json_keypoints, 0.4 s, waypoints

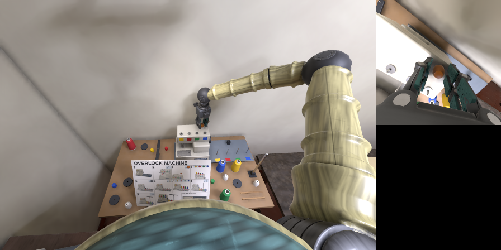R 758 -262 243, 0 0 -100, 17 -99 0, 38. Base. Head -13 46. Camera 129 -19 921, 68 -16 -72, -22 -97 0
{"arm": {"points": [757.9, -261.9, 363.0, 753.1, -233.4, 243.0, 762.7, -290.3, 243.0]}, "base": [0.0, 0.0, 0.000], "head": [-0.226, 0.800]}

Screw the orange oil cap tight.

{"arm": {"points": [757.9, -261.0, 363.2, 755.0, -244.5, 243.1, 760.7, -278.3, 243.2]}}
